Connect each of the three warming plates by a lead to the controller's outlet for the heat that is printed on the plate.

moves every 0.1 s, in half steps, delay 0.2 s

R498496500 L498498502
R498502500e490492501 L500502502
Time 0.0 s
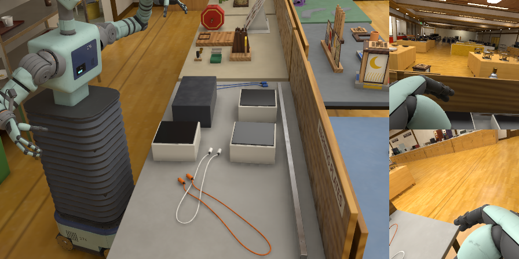C531 R375653503584552518509520402081t513490603i518589604m503590605e293671558 L472612708522559423402512482081t513510603i518411604m503411605e416642786

R500514502e474484503 L500514500e489500507
R500528502e469486506 L500530500e483508510
R500540500500500500500e473496507 L502542500500500502500e491526507
R502550500e479504509 L502550500e495540505
R502552500500500500500e483512510 L502552500e498548502
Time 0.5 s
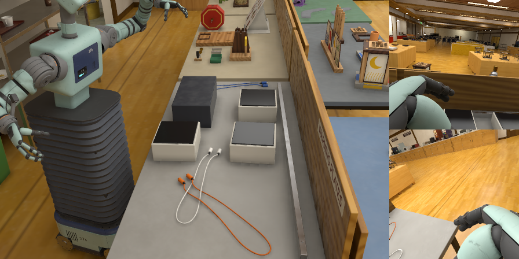C531 R375658503583552518509520402081t513490603i518589604m503590605e289669559 L472618708522560423402512482081t513510603i518411604m503411605e414643787

R498546500e489516509 L500546500e502548500
R498538502e493518507 L498538500e506546499
R498536502500500500500e497520506 L496536502e506546497
R496536501e497518506 L496534502e506542499
R496536501e497518508 L496536501e506544499
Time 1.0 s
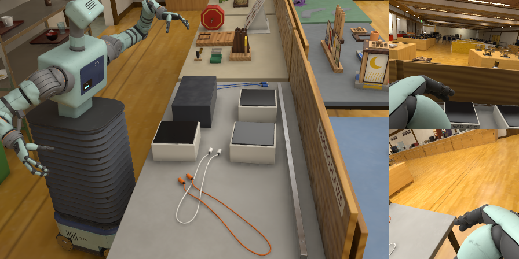C531 R376672503583553518509520402081t513490603i518589604m503590605e285672561 L473632707521560423402511481081t513510603i518411604m503411605e414656787

R498538502e497518510 L496538501e506548499
R498532502e498514512 L496532503e506544497
R496522503500500498500e498508512 L494522503500500498500e508538497
R494508503e497498510 L492508503e504522497
R494498501500500498500e497490506 L492496503e498504502
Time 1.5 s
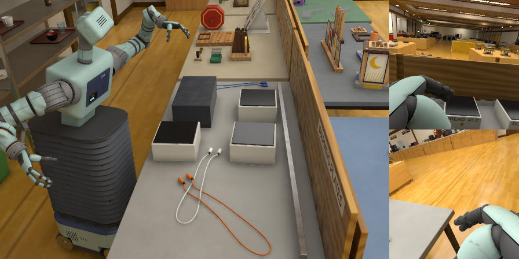C531 R376683503583553518509520402081t513490603i518589604m503590605e284677564 L473642708522560423402511481081t513510603i518411604m503411605e416668787

R494496501
hold
hold
hold
E492496
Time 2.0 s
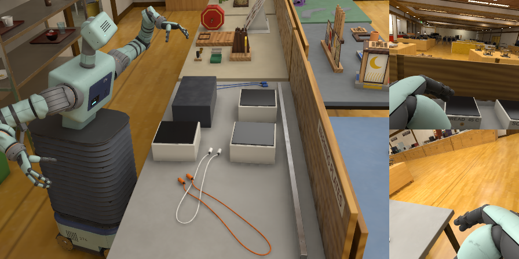C531 R375683503584552518509520402081t513490603i518589604m503590605e283676566 L472642708522560423403512481081t513510603i518411604m503411605e416671787

E473485
E453473
E446469
E460477
hold
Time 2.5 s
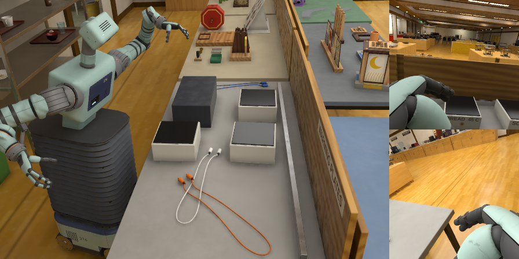C531 R375683503584552518509520402081t513490603i518589604m503590605e283676566 L472642708522560423402512481081t513510603i518411604m503411605e416671787

hold
hold
hold
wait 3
B500497501
B499490502
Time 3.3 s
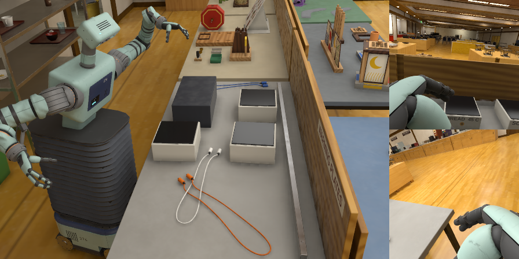C531 R375683503584552518509520402081t513490603i518589604m503590605e283676566 L472643708522560423402512481081t513510603i518411604m503411605e416671787

B498482504
B498474506
B498466508
B497460510
B496454511
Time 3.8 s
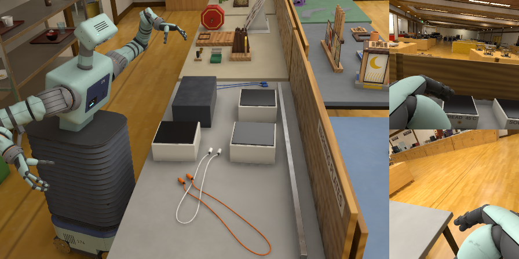C531 R374683497583552519510520402081t513490603i518589604m503590605e281676558 L468643704523559423403512480081t513510603i518411604m503411605e411670781

B496448512
B496443514
B496439515
B495436515
B495433516
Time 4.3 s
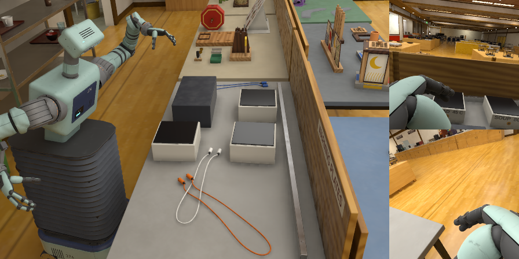C531 R371683474582552523514520403081t513490603i518589604m503590605e275676531 L456643684526559424404512476081t513510603i518411604m503411605e395671759

B495431517
B495431517
B495431516
B495431516
B496433516
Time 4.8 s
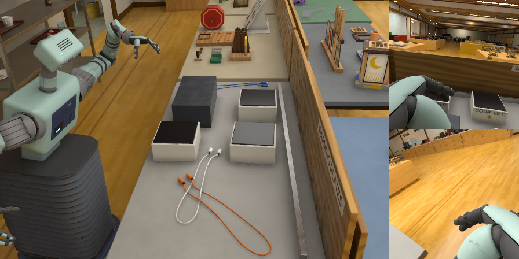C531 R368683441581552528520520404081t513490603i518589604m503590605e269676493 L439643656531560426405512470081t513510603i518411604m503411605e374671728

B496437515
B495440514
B496444514
B496450512
B497456510
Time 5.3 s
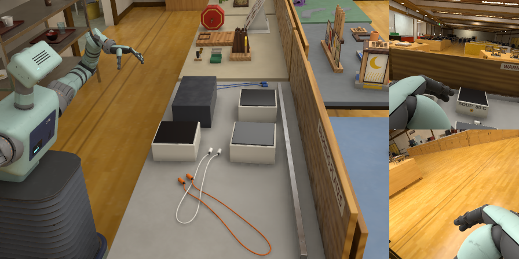C531 R367684409579552533526520406081t513490603i518589604m503590605e265676455 L426643628535560428407512464081t513510603i518411604m503411605e356671696

B497462509
B498468508
B498476506
B499484504
B499492502
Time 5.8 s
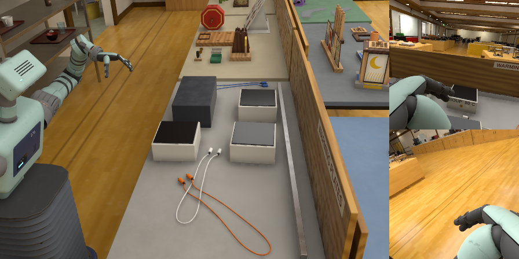C531 R368684389578552536530520407081t513490603i518589604m503590605e264676430 L417642609538560430409512461081t513510603i518411604m503411605e346671675

hold
hold
hold
hold
hold
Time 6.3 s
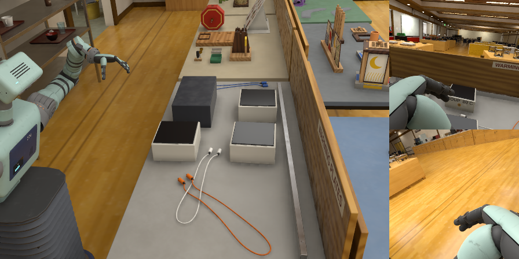C531 R368683385577552536530520407081t513490603i518589604m503590605e264676426 L416643607539560430409512460081t513510603i518411604m503411605e343671671

hold
Li501500500
Lm501500500
Li502500500m502500500
hold
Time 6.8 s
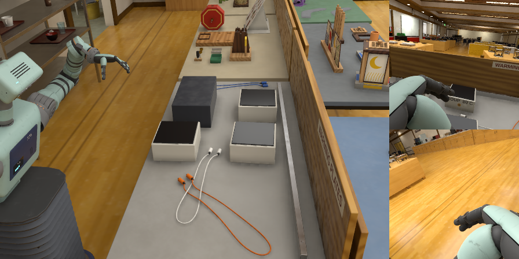C531 R368683385577552537530520407081t513490603i518589604m503590605e264676426 L416643606539560430409512460081t513510603i518411604m503411605e344671671

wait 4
Rt504502501i500502499
Rt528520501i501511495m500507499
Rt548546491i502519490m500518495
Rt545568474i504528480m500527490
Rt514575461m500526487
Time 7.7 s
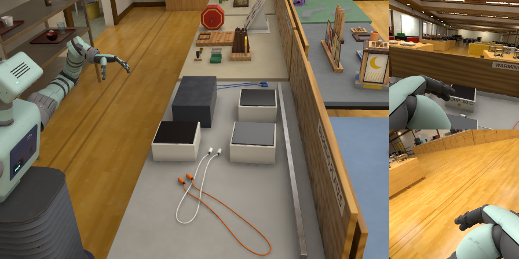C531 R368683385577552537530520407081t530499605i518594602m503594605e264676426 L416643607539560430409512460081t513510603i520411604m505411605e344671671

Rt490556468m500520486
hold
Rt489510495i501500499m500505496
Ri500487507m501493505
Rt500499501i498467509m501472513
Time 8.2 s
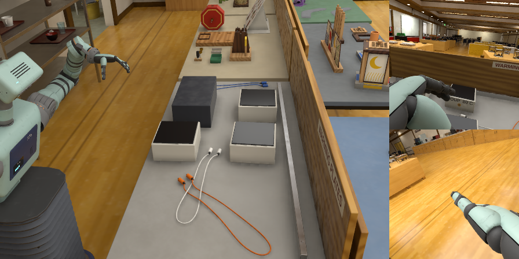C531 R368683385577552537530520407026t554583565i522617586m503626588e264676426 L416643607539560430409512460081t513510603i520411604m505411605e344671671

Rt502497502i498458502m501454509
Rt503497502i498468495m500457500
hold
Ri500493496m500489496
Rm500495497
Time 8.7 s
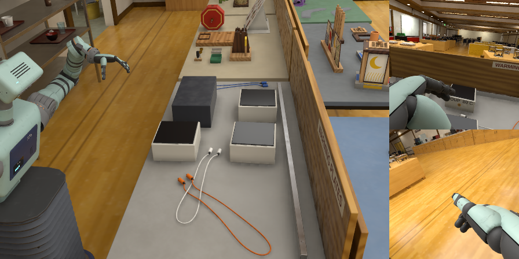C531 R368683385577552537530520407000t553581566i519572591m504578598e264676426 L416643607539560430409512460081t513510603i520411604m505411605e344671671

hold
R500498502
R509504507500496500500
R524512515500492500500e516516486
R542522527500486498500e527526478
R562528542500480498500e539534471
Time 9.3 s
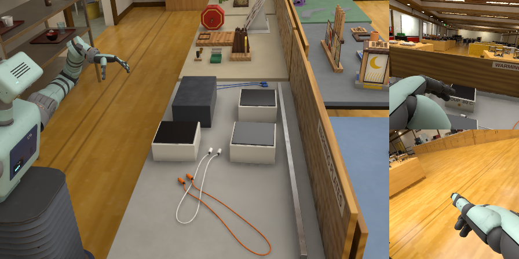C531 R369684386577552537532520407000t554581567i520568588m504571594e264676425 L416643607539560430409512460081t513510603i520411604m505411605e344671671

R578532558500474498500e552540463
R590530575496468499500e565538459
R598524590490464499500e581538455
R604518605486460498500e595534453
R605510622481456494500e605526456
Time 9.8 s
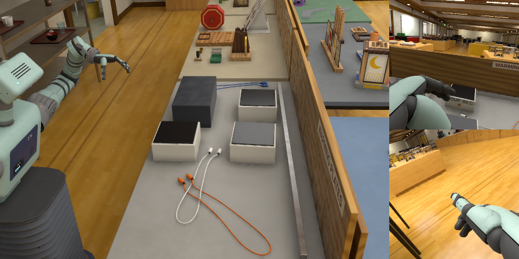C531 R387692400568551552551519416000t554581567i520568588m504571594e277685417 L416643606539560430409512460081t513510603i520411604m505411605e344671671

R598498631475454493500e614516461
R586488634467454492500e616500465
R574484632461454491500e619484470
R558480622456458490500e612466477
R546478607450464486500e603452485
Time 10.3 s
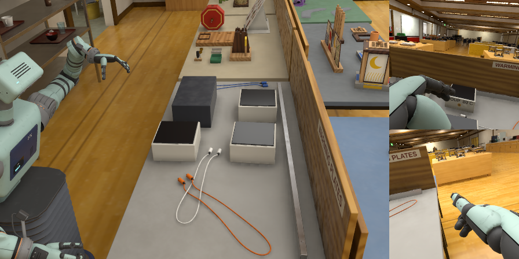C531 R415695433545562564581500442000t554581567i520568588m504571594e306691405 L416643606539560430409512460081t513510603i520411604m505411605e343671671

R534478588448468485500e590442490
R525476567448474485500e576432496
R520472544447482483500e559426500
R515468524449486482500e541426503
R509466509453490482500e527432507
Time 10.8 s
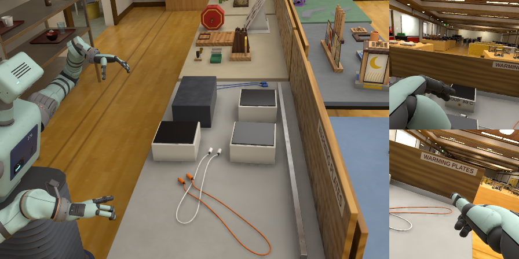C531 R427691460535584542593471478000t554581567i520568588m504571594e332677401 L416643607539560430409512460081t513510603i520411604m505411605e343671671

R506466497457494481500e515438508
R503464490461498483500e505444507
R502466484468502484500e499454506
R500468482474502487500e495466505
R498472482480502488500e492478503
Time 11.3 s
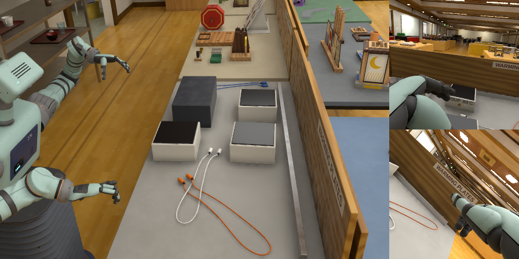C531 R431683461548588506588452503000t554581567i520568588m504571594e338657403 L416643607539560430409512460081t513510603i520411604m505411605e343671671

R496478486485502492500e492480501
R497484490491502495500
R497490494496500497500
hold
hold
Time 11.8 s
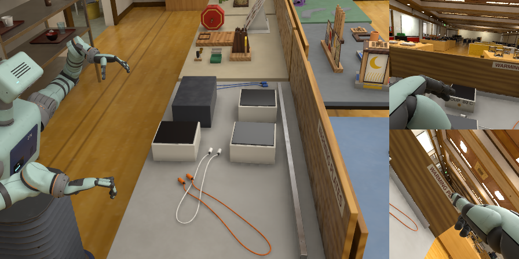C531 R431677457556582490583445510000t554581567i520568588m504571594e336650404 L416643607539560430409512460081t513510603i520411604m505411605e343671671

hold
hold
hold
R496494501
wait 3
R498498498
